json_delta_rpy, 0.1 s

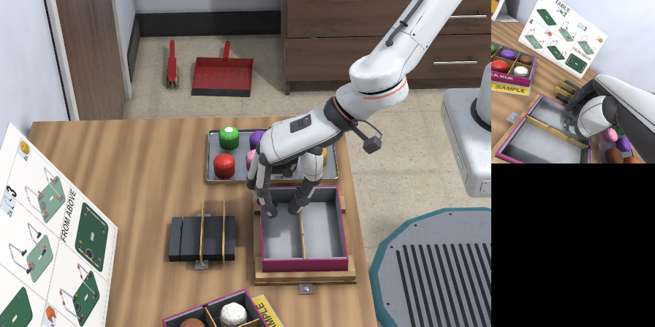R 564 312 85, 10 8 -99, 100 -3 9, 17, tips 21 47 177, 34 85 178, 9 84 178, -14 57 93, -30 56 85. Camera 620 1340 1051, 1 -76 -64, -100 1 -2

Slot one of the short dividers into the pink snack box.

{"arm": {"position": {"x": 26.0, "y": -3.3, "z": 2.2}, "rotation": {"roll": -0.7, "pitch": 0.2, "yaw": 0.3}}}
